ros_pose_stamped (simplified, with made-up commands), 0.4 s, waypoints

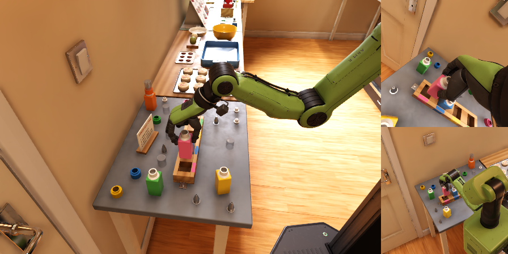R 609 -203 152, -1 0 -100, 99 -15 -1, 33, tips 14 20 124, 24 70 126, 6 68 125, -10 43 56. Base. Camera 633 327 657, -6 -75 -65, -99 10 -2
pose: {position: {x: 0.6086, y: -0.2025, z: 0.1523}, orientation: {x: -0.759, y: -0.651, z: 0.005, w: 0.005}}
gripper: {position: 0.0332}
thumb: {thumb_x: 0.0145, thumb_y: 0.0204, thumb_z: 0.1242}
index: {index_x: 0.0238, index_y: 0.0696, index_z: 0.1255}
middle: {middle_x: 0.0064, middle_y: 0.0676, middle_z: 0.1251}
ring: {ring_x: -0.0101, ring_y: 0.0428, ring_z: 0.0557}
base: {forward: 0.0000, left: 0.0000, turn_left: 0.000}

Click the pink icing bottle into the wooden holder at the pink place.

pose: {position: {x: 0.6123, y: -0.1941, z: 0.1142}, orientation: {x: -0.749, y: -0.663, z: -0.001, w: 0.000}}
gripper: {position: 0.0186}
thumb: {thumb_x: 0.0187, thumb_y: 0.0555, thumb_z: 0.1130}
index: {index_x: 0.0216, index_y: 0.0514, index_z: 0.1203}
middle: {middle_x: 0.0055, middle_y: 0.0503, middle_z: 0.1180}
ring: {ring_x: -0.0101, ring_y: 0.0424, ring_z: 0.0561}
